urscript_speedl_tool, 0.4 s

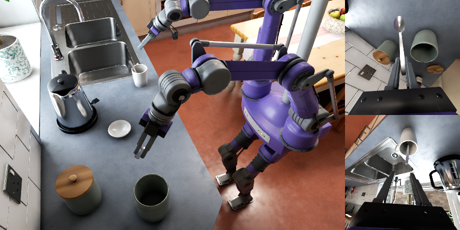R -144 606 1025, -61 76 20, -31 0 -95, 42. L -100 610 419, -43 87 -22, 86 33 -38, 12. Camera 839, 0 73 68, 100 1 0

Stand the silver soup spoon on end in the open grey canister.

speedl(in_tool([0.000, 0.000, 0.000, 0.00, 0.00, 0.00]), a=5) # right
rq_move(121) # right
speedl(in_tool([-0.196, 0.041, -0.068, -0.19, -0.61, 0.77]), a=5) # left
rq_move(255) # left
